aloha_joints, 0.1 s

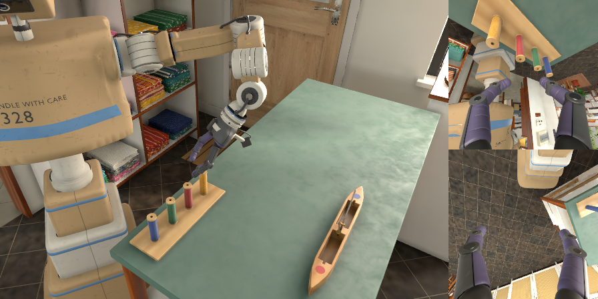R joints 150 11 -124 93 -70 56 74, 371 -170 322, 0 0 -100, 0 100 0, 126, tips 0 -74 146, 0 74 147. L joints 128 74 -123 110 -70 43 -61, 301 328 168, -11 -60 -79, 98 -22 3, 50, tips 0 37 146, 0 -29 147. Torso joints 479. Base. Camera 977 118 740, -74 32 -60, 39 92 1
[2.242, 1.299, -2.151, 1.924, -1.223, 0.753, -1.070, 0.40, 0.000, 0.037, 0.146, 0.000, -0.029, 0.147, 2.623, 0.197, -2.167, 1.618, -1.217, 0.979, 1.286, 1.00, 0.000, -0.074, 0.146, 0.000, 0.074, 0.147, 0.479, 0.000, 0.000, 0.000]

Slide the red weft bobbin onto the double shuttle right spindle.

[2.182, 1.377, -2.168, 1.926, -1.178, 0.711, -1.038, 0.26, 0.000, 0.029, 0.144, 0.000, -0.015, 0.143, 2.622, 0.197, -2.168, 1.617, -1.217, 0.979, 1.285, 1.00, 0.000, -0.074, 0.146, 0.000, 0.074, 0.147, 0.479, 0.000, 0.000, 0.000]
